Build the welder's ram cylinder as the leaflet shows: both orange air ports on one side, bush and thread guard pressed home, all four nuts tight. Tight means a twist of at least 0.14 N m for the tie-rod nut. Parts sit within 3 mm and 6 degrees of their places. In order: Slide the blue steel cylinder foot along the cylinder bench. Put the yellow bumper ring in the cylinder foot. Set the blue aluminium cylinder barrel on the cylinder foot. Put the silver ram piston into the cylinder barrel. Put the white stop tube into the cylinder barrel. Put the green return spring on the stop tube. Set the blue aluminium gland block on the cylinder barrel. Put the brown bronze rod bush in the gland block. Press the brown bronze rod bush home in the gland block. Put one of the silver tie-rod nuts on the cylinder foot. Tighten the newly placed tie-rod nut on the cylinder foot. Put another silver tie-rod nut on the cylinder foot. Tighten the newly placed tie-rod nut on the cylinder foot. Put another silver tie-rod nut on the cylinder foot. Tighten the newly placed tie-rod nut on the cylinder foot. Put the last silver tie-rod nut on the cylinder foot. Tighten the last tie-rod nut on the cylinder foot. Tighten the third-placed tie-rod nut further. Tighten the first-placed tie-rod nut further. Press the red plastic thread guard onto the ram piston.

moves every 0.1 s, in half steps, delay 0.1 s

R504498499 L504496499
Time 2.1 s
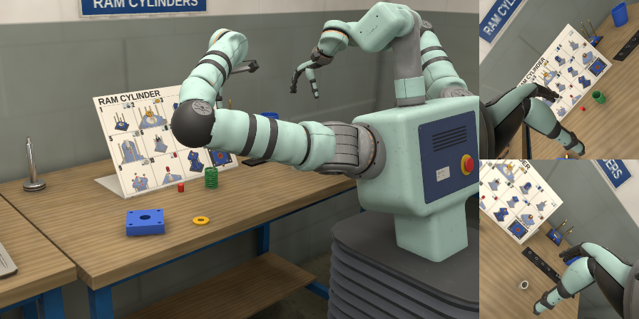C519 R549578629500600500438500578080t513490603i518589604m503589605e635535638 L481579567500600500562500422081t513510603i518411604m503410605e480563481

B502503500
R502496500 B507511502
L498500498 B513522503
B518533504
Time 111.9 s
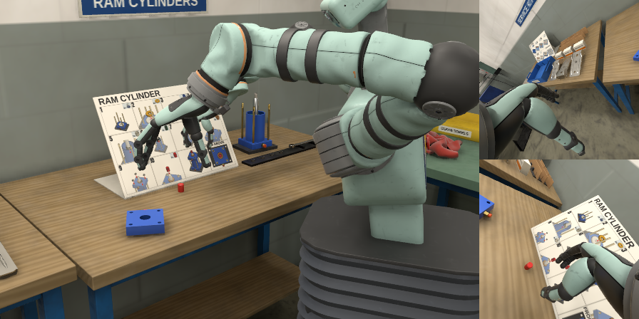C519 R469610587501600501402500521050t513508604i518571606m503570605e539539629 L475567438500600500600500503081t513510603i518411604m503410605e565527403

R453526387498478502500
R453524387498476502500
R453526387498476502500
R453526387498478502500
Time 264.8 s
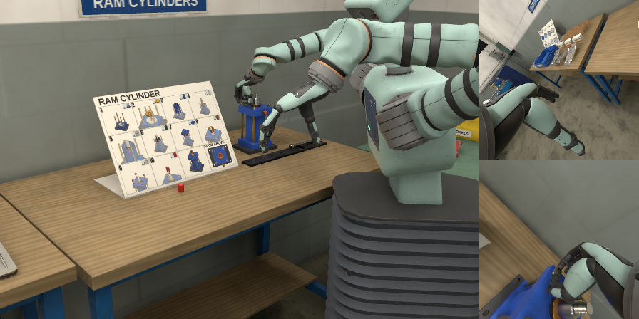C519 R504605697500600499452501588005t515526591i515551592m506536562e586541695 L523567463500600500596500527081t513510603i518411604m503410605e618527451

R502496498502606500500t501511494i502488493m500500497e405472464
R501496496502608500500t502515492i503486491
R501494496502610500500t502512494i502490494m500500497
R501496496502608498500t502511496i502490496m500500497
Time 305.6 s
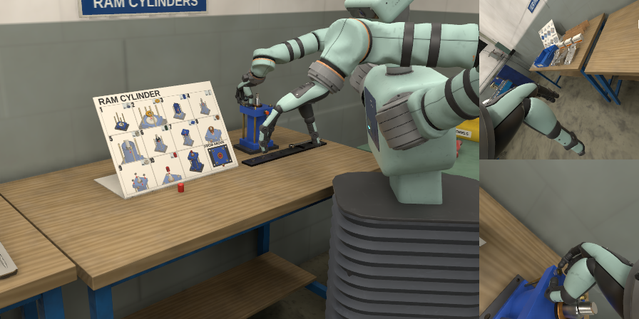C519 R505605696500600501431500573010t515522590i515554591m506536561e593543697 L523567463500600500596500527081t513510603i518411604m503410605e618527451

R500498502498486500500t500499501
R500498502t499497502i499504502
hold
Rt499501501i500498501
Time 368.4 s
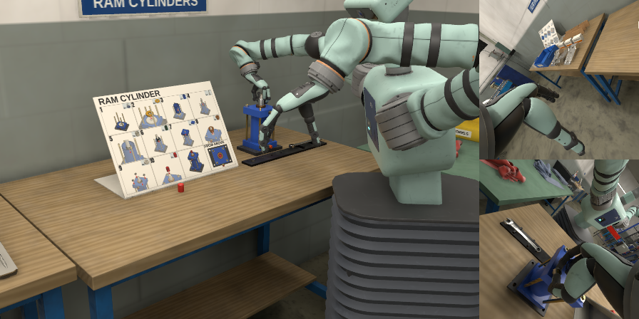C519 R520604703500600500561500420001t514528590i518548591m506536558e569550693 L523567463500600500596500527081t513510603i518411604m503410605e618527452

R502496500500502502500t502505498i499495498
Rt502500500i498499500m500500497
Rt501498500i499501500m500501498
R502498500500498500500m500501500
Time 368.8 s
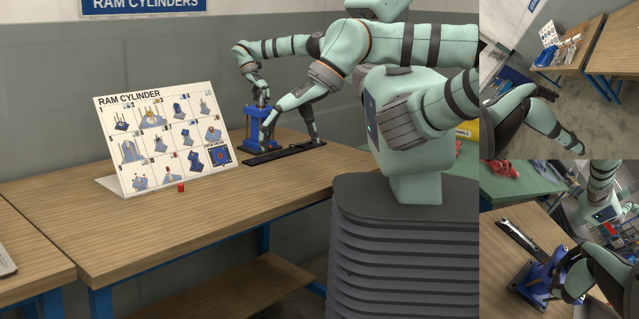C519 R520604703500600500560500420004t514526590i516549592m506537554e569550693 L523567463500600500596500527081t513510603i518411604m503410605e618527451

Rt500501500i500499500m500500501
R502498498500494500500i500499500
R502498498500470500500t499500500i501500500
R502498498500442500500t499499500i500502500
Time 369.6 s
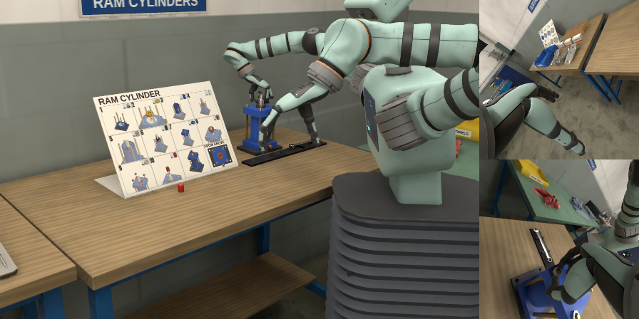C519 R520605703500600499598500479012t513521591i515555592m506536557e565545689 L523567463500600500596500527081t513510603i518411604m503410605e618527452

R504496499502420500500i500502500m500500505
R502496500500432500500t501502499
R502496500500462500500i500499500
R502498500500488500500m500500501
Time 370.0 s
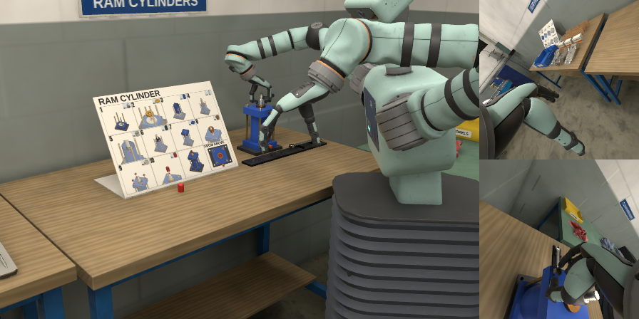C519 R520604703500600500596500527012t514522590i515557592m506536561e568541689 L523567463500600500596500527081t513510603i518411604m503410605e618527451

R502498500
hold
hold
hold
R502498500500514500500t500504500i500495500
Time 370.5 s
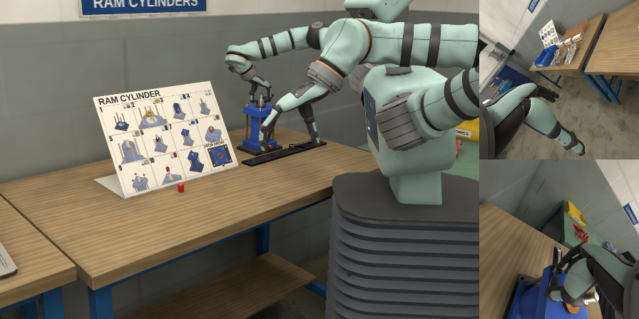C519 R520604703500600500596500528011t514522590i515556591m506536562e568541690 L523567463500600500596500527081t513510603i518411604m503410605e618527451

R502498500500526500500
R502498498500530500500t500504500i500495500
R502496498500528500500t500503500
R502496500500518502500
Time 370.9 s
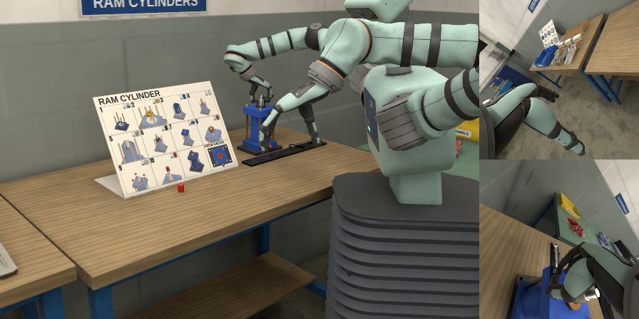C519 R520605702500600500600500510005t515526590i515551592m506536562e566542689 L523567463500600500596500527081t513510603i518411604m503410605e618527451

R502496500500512502500t500502500i500499500
R502496500500534500500t500498500
R502498500500564500500t501505497i502493496m500500499
R502498500500584500500t502511493i503487492m500500497
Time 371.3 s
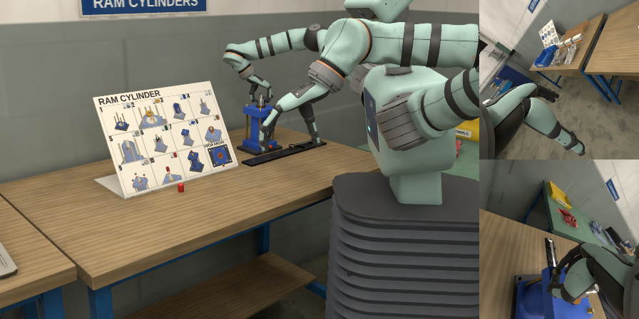C519 R520604703500600500599500486005t514526591i515551592m506536562e565544689 L523567463500600500596500527081t513510603i518411604m503410605e618527452

R500498500500592500500t502514493i503486492
R500498500500588500500t502512494i502490494m500500497
R502496500500576500500t501510496i502490496m500500497
R502496500500544500500t501508497i501492497
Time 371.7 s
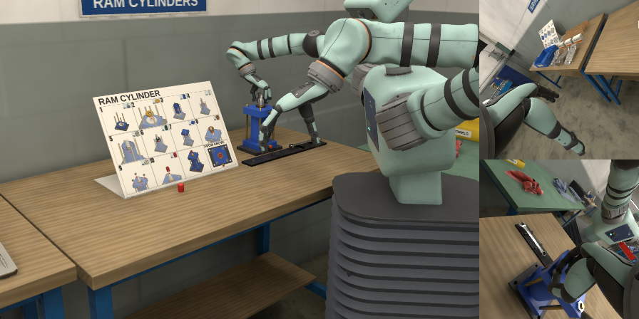C519 R520605703500600500570500428001t515528589i516548590m506536559e568550692 L523567463500600500596500527081t513510603i518411604m503410605e618527452

R504496499500514502500t501505498i499495498m500500497
Rt501503499i499497499
Rt501500500i500500501m500500497
Rt501500500m500501499
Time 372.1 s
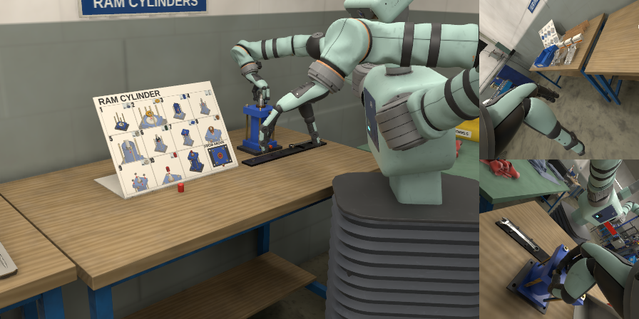C519 R520604703500600500560500420003t514527590i515549592m506537555e569550693 L523567463500600500596500527081t513510603i518411604m503410605e618527451

Ri500499500m500500501
R502498500500494500500t500501500i500500499
R502498500500470500500t499500500i500501499
R504498497500444500500t500498499i500502499
R504496497500426500500t500497500i500502500
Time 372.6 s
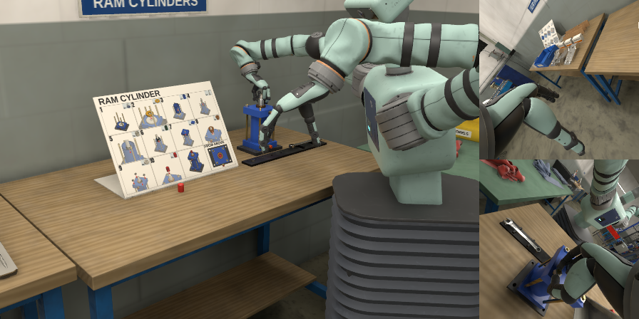C519 R520605703500600500572500431005t514526590i515550591m506536556e567549692 L523567463500600500596500527081t513510603i518411604m503410605e618527451

R504496497500416500500t499495501i499505500m500500501
R504496497500414500500t500497500i499505500m500500504
R504496499500414500500t500499500m500500505
R504496499500420500500
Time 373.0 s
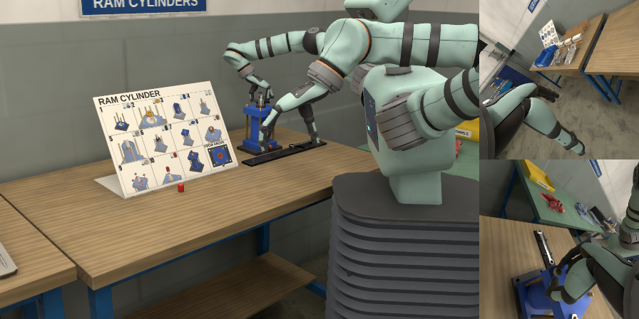C519 R520605703500600500599500487011t514522590i515555591m506536558e566544690 L523567463500600500596500527081t513510603i518411604m503410605e618527452

R502496500500432500500m499500503
R502496500502460500500
hold
R502498500500500500500
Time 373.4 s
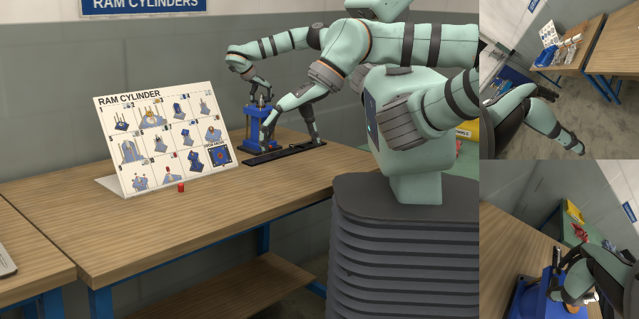C519 R521604703500600500596500528011t514522590i514556591m505536562e568541690 L523567463500600500596500527081t513510603i518411604m503410605e618527451

hold
hold
hold
R502496500500502500500t501505500i501495500
R502496500500504500500
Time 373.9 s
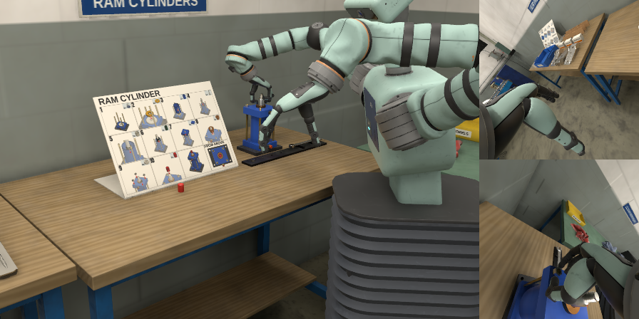C519 R520604703500600500596500527011t514522590i514556591m505536562e568541690 L523567463500600500596500527081t513510603i518411604m503410605e618527451

R502498500500504500500
R502498500500508500500i500497500
R500496498500530500500t499500500
R500496498500556500500t500501498i500496498
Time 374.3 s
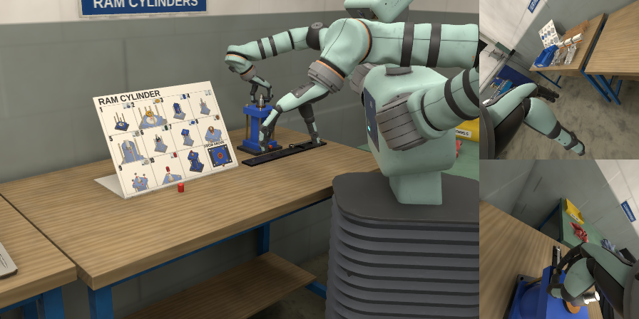C519 R520604703500600500598500520004t515527590i515551591m505536562e567542689 L523567463500600500596500527081t513510603i518411604m503410605e618527451

R502498500500574502500t501509495i502490494m500500498
R502498500500582502500t502515491i503484489m501500497
R500498500500584500500t502513493i503487492
R500496500500582500500t502513494i502488494m500500497
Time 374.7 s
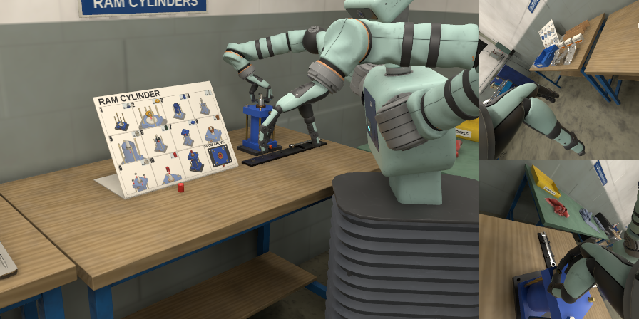C519 R520605703500600500593500464001t514528589i516548590m505536560e565547690 L523567463500600500596500527081t513510603i518411604m503410605e618527451

R502496500500576500500t502510496i501490496
R502496500500566500500t501506498i501493498m500500497
R502496500500540500500t501502499i500497499
Rt501501500i500498500m500500497
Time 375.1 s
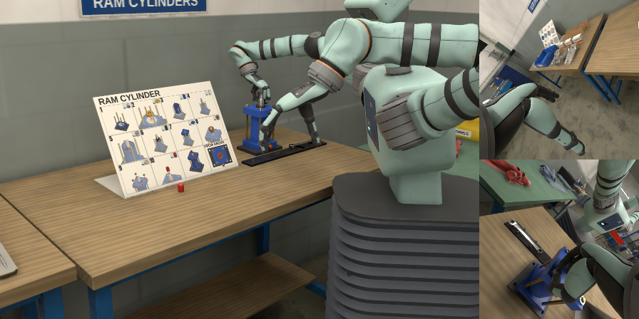C519 R520604703501600500562500421002t514528590i515548591m505536557e569550693 L523567463500600500596500527081t513510603i518411604m503410605e618527452

R502498498500502502500t501500500i500499500
Rt501501500m500501499
Rm500501501
hold
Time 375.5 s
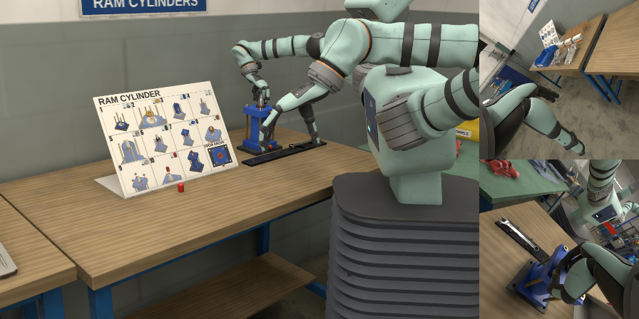C519 R520604703500600500560500420004t515526590i515549592m505537555e569550693 L523567463500600500596500527081t513510603i518411604m503410605e618527451

Rt500501500i500499500m500499500
R502498500500494500500t500499500i500501500m500499499
R504498499500470500500
R504498499500442500500t500498500i500502500
R502496498500424500500t500497500i500503500
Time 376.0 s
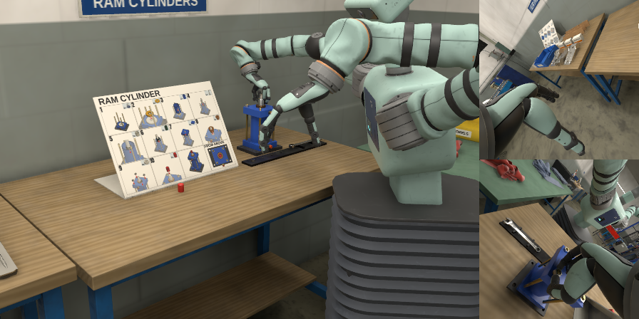C519 R520605703500600500572500431005t514525590i515550592m505536554e567549692 L523567463500600500596500527081t513510603i518411604m503410605e618527451

R502496498500416500500t500496500i499506500m500500501
R504496497500414500500t500498500m500500504
R504496499500416500500m500500505
R504496499502422500500m500500505
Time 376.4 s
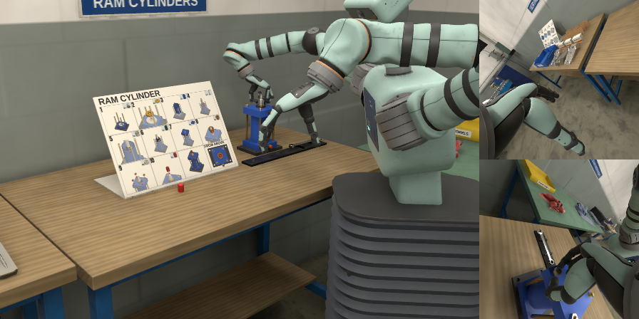C519 R520605703500600500599500487011t514522590i514555592m505536557e566544690 L523567463500600500596500527081t513510603i518411604m503410605e618527452

R504496499502432500500m500501504
R502498500500460500500
R502498500m500500502
Rm500500501
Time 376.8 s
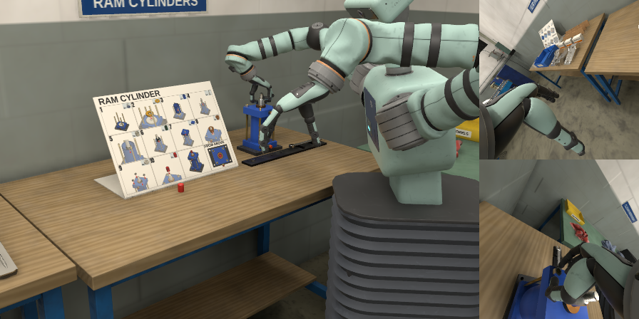C519 R520605703500600500596500528012t514522590i514556592m505537561e568542690 L523567463500600500596500527081t513510603i518411604m503410605e618527451

Rm500500501
Rt500503500i500497500
R502496500500502500500t500505500i500495500
R502496500500504500500
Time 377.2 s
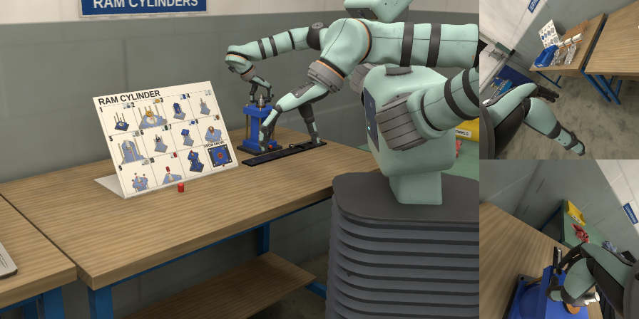C519 R520604703500600500596500527009t514524590i515554592m505537562e568542690 L523567463500600500596500527081t513510603i518411604m503410605e618527451

R502498498500504500500i500496500
R502498498500508500500t500502500i500497500
R502496500500530500500
R502496500500556500500t500502500i500500499
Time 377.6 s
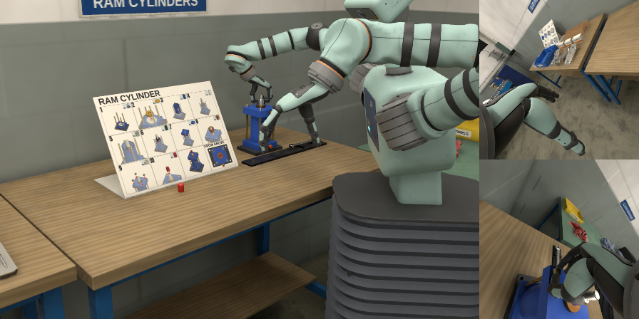C519 R520604703500600500599500515004t514527591i515551592m505537562e567542690 L523567463500600500596500527081t513510603i518411604m503410605e618527451

R502498500500574500500t501504497i502493496m500500499
R500498500500582500500t502511494i503487493m500500497
R500498500500584500500t503513493i503486492
R502498502500582502500t502510495i501488494m500500497
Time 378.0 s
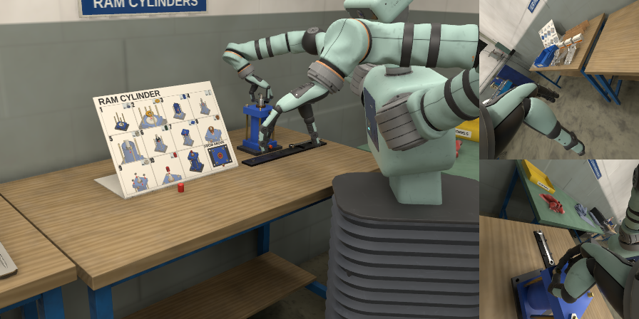C519 R520605702500600500590500456001t514528589i517548591m505537560e565547690 L523567463500600500596500527081t513510603i518411604m503410605e618527451

R502496502500576502500t502509496i500490495m500500497
R502496500500568500500t501508497i501492497
R502496500500540500500t502506497i501493497m500500497
Rt502505498i501495498
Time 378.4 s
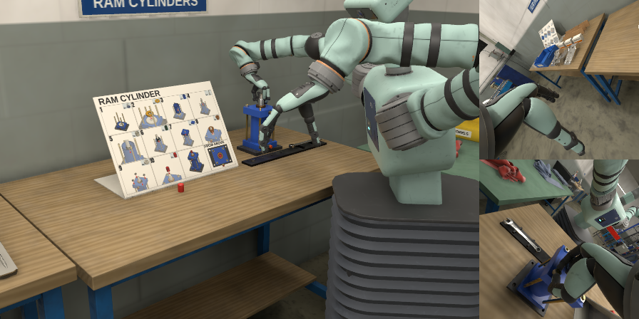C519 R520604703500600500561500421002t514528590i515548591m505537557e569551693 L523567463500600500596500527081t513510603i518411604m503410605e618527452

R502498500500502502500t502503498i501496498m500500497
Rt501502499i500497499
R504496499i500498499m500501499
Rt500501500i500499500m500500501
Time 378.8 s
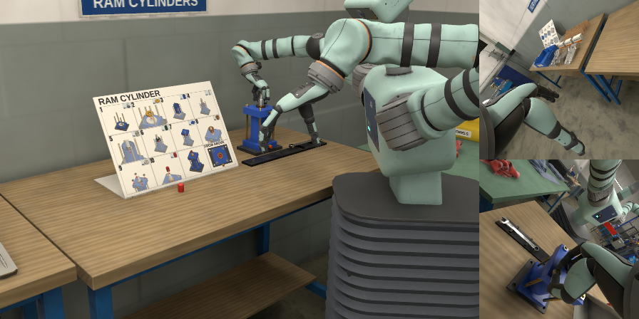C519 R520604703500600500560500420003t515527590i515549592m505537554e569551693 L523567463500600500596500527081t513510603i518411604m503410605e618527451

hold
Rt500501500i500499500m500499500
R502498500500494500500t501500500i500500499m500500499
R502498500500470500500t500499500i500501500
R504498499500442500500t500498500i500502500
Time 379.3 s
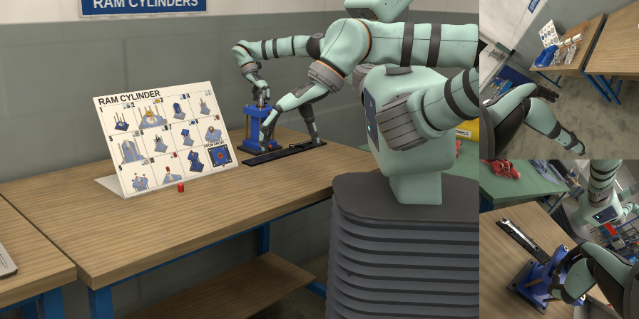C519 R520604703500600500564500423004t514526591i515550592m505537554e568550692 L523567463500600500596500527081t513510603i518411604m503410605e618527451

R504498497500424500500t500497500i500502500
R502496498500416500500t500495500i499506499m500500501
R504496497500414500500t500497500m500500504
R504496499502416500500t500499500i499504500m500500505
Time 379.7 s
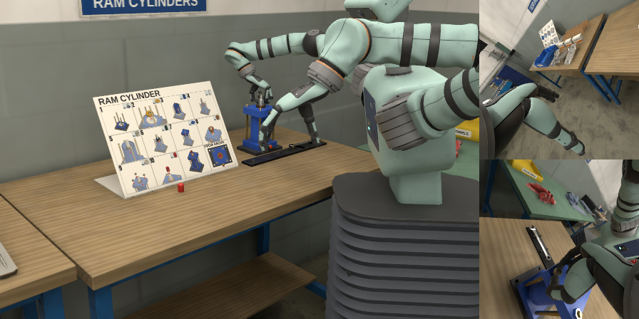C519 R520605703500600499596500471010t515522590i515554591m505537555e565545690 L523567463500600500596500527081t513510603i518411604m503410605e618527452

R504496499502422500500m500500505
R504496499500432500500m500500505
R502498500500460500500
hold
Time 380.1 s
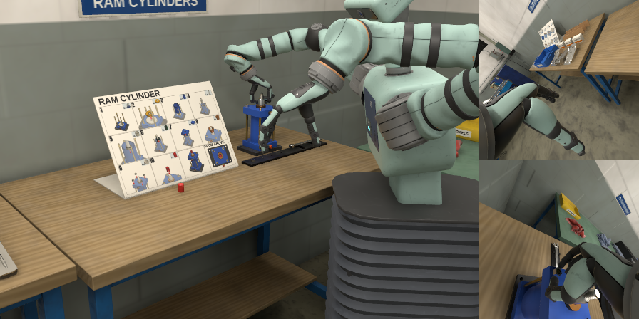C519 R520604703500600500597500526011t514522590i514556592m505536561e568542690 L523567463500600500596500527081t513510603i518411604m503410605e618527452

hold
hold
R502496500500498500500t500503500i500497500
Rt500505500i501495500
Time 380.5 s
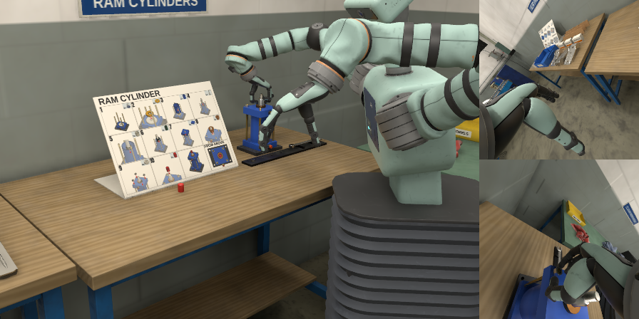C519 R520605703500600500596500528011t514522590i514556592m505537562e568542690 L523567463500600500596500527081t513510603i518411604m503410605e618527451

Ri501495500
R502498500500506500500i500496500
R502498500500530500500t500502500
R502496498500558500500
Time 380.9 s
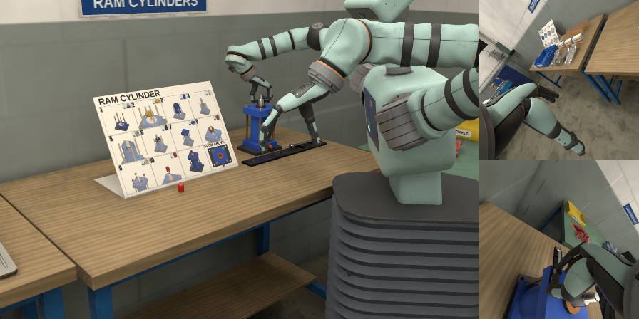C519 R520605703500600500597500524004t515527591i515551592m506537562e567542690 L523567463500600500596500527081t513510603i518411604m503410605e618527451

R500498498500576500500t500500499i501496498
R500498500500584500500t501508495i502490494m500500498
R502498500500586500500t502514492i503484490m500500497
R502498500500586502500t502512493i503487492
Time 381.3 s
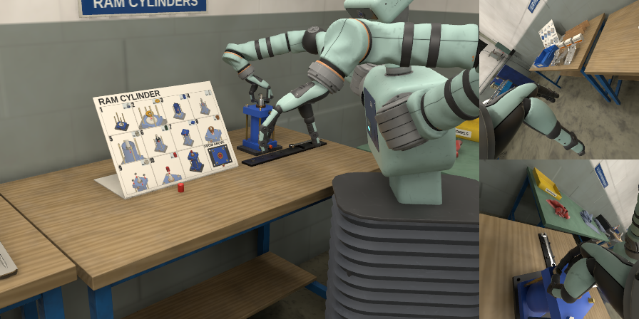C519 R520605702500600500594500466002t514528590i515549591m506537561e565547690 L523567463500600500596500527081t513510603i518411604m503410605e618527451

R500496502500580502500t502511495i502488494m500500497
R503496504500568500500t502509497i501490496m500500497
R504496503500540500500t503506498i501493497
Rt503504498i500495498m500500497
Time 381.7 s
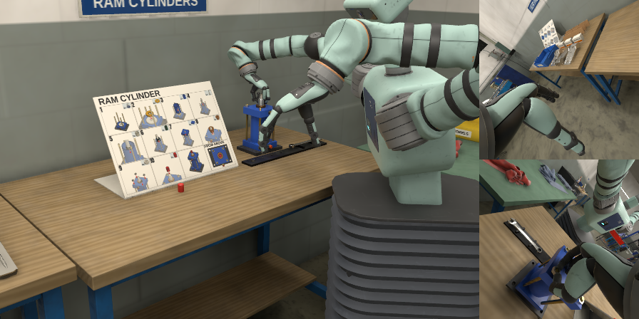C519 R519605702501600500562500422000t512529589i515547591m506537557e569551693 L523567463500600500596500527081t513510603i518411604m503410605e619527452

Rt503500500i500499500
Rt502497501i500501501
Rt501498500m500501500
Rt500501500i500499500m500500501
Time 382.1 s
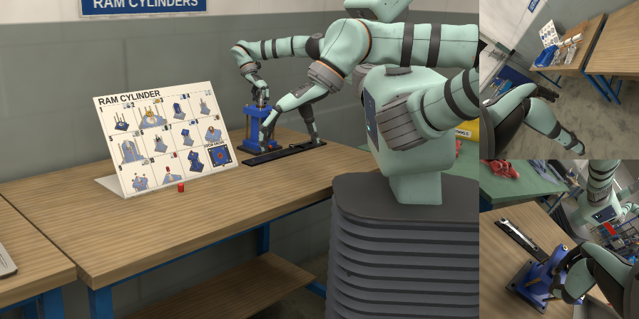C519 R519604702500600500560500420003t513526590i515548592m506537555e569551693 L523567463500600500596500527081t513510603i518411604m503410605e618527452

R504500503500494502500i500499499
R504500501500468502500t500501499i500500499
R504498499500440500500t500499499i500501499
R504498499500424500500t500498499i500501499
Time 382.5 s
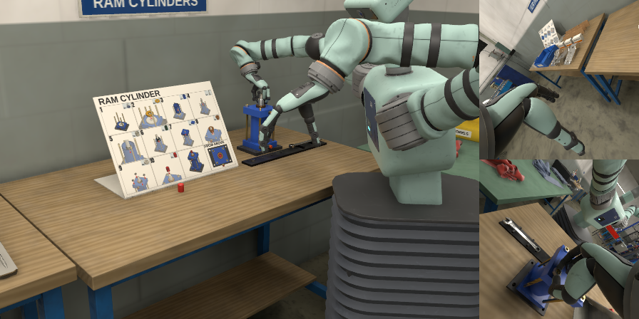C519 R520605703500600500572500431004t513526590i515550592m506537556e567549692 L523567463500600500596500527081t513510603i518411604m503410605e618527452

R504498499500416500500t500495500i499506499m500500501
R504496499500414500500t501496501i499507500m500500503
R504496499502416500500t501498501m500500505
R504496499502420500500i500502500
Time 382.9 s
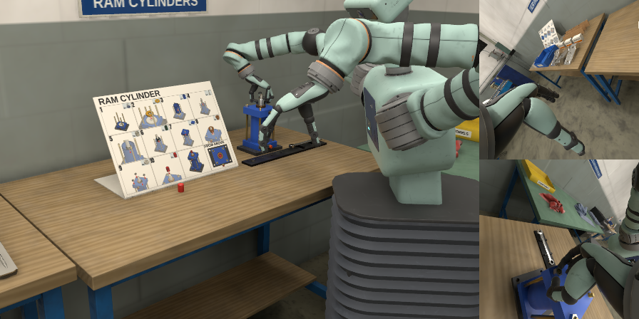C519 R520605703500600500599500487011t513522590i514556591m506537558e566544690 L523567463500600500596500527081t513510603i518411604m503410605e618527452

R502496500500432500500t501501500m500500503
R502496500500460500500i500499500
Rm500500501
R502498500
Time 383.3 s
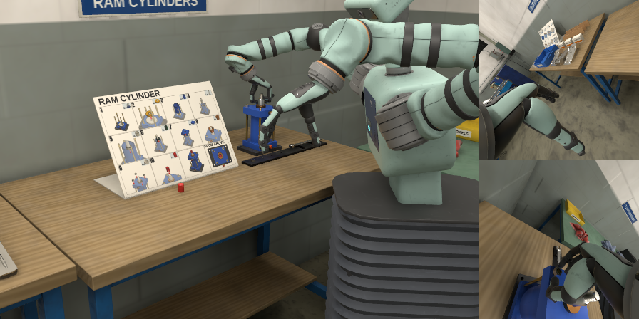C519 R520604703500600500596500528011t514523590i514557591m506536561e568542690 L523567463500600500596500527081t513510603i518411604m503410605e618527451

hold
hold
hold
R502496500500536500500
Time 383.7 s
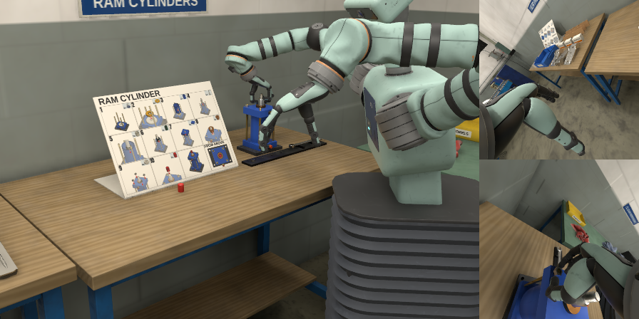C519 R520605703500600500596500528011t514523590i514556591m506536562e568542690 L523567463500600500596500527081t513510603i518411604m503410605e618527451

R500496498500572500500
R500498498500582500500
R500498500500578500500
R502498500500548500500
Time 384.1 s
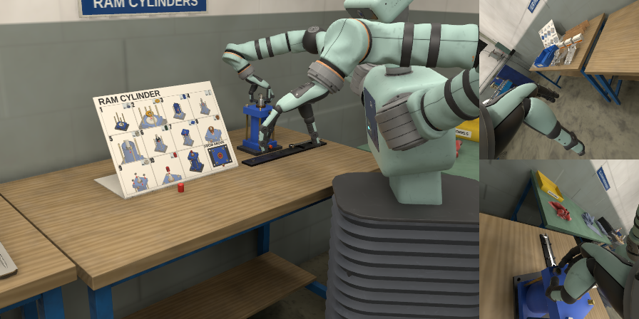C519 R520605703500600500596500471011t514523590i514556591m506536562e565546690 L523567463500600500596500527081t513510603i518411604m503410605e618527451

hold
R504496499500502502500
hold
hold
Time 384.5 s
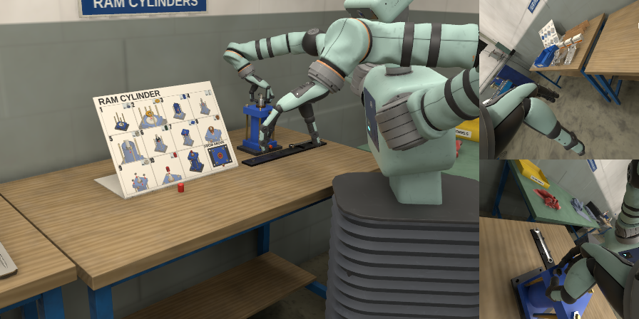C519 R520605703500600500593500464011t514523590i514556591m506536562e565547690 L523567463500600500596500527081t513510603i518411604m503410605e618527452

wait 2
Rt501504500i501495500
hold
R502496498500502500500
R502496498500508500500t500503500i500497500
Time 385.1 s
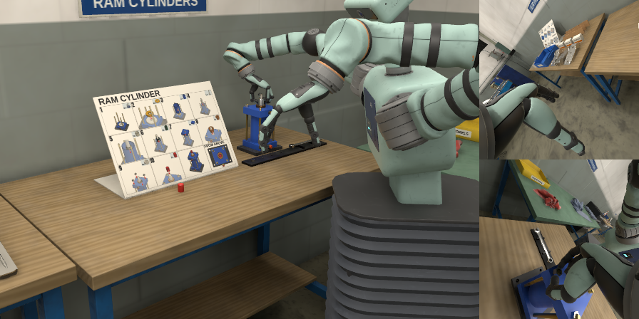C519 R520605703500600500593500464006t515526590i515552592m506536562e565547690 L523567463500600500596500527081t513510603i518411604m503410605e618527452

R502498500500532500500
R502498500500558500500t500499500i499500500
R502498500500568500500t500504497i501494497m500500499
R502498502500566500500t502511494i503488493m500500497
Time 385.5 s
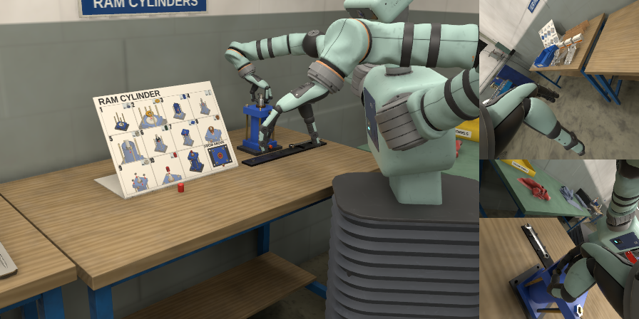C519 R520605703500600500578500437005t514526591i515551592m506536562e567550692 L523567463500600500596500527081t513510603i518411604m503410605e618527451

R502496500500542500500t502515492i503485491
Rt502512494i501488493m500500497
R502496500t502511495i498490495m500500497
Rt503507498i499493498
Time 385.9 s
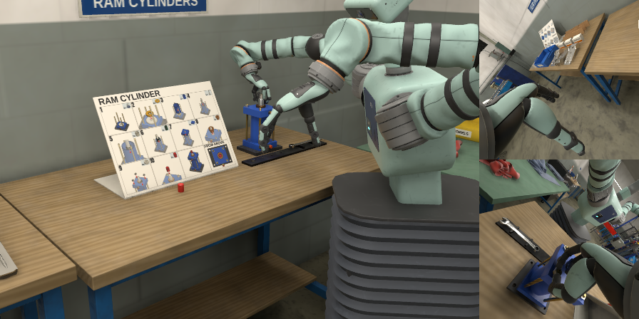C519 R520605703500600500560500420001t513528589i518548590m506537558e569551693 L523567463500600500596500527081t513510603i518411604m503410605e618527452

R502496498t503503499i498496499m500500497
Rt502501499i497498499
Rt500501499i502499499m500500501
R502498500500494502500t498501499
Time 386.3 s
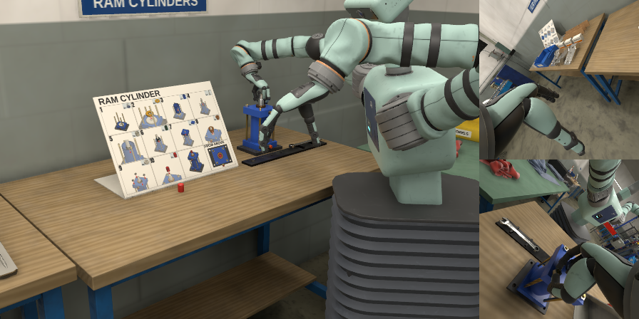C519 R520604703500600500560500420003t515527590i517548592m506537555e569551693 L523567463500600500596500527081t513510603i518411604m503410605e618527451

R502498500500470502500t498500499i502500499
R504498497500444500500t499499499i501501499
R502496498500426500500t499498500i501502500
R502496498500416500500t500495501i500506500m500500502
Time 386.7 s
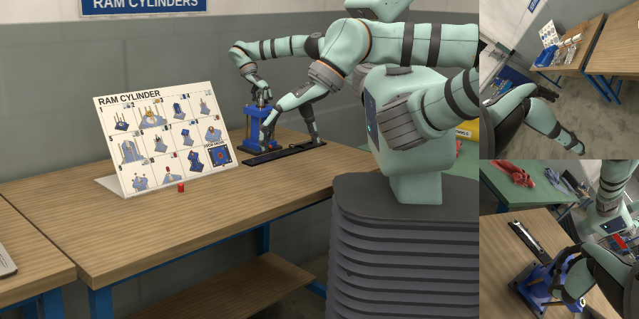C519 R520605703499600500581500441004t513526589i520550591m506537557e566549691 L523567463500600500596500527081t513510603i518411604m503410605e618527451

R504496499502414500500i497507501m500500503
R504496499502414500500t501498501i495506501m500500504
R504496499500420500500i497503500
R504496499500434500500i498500500
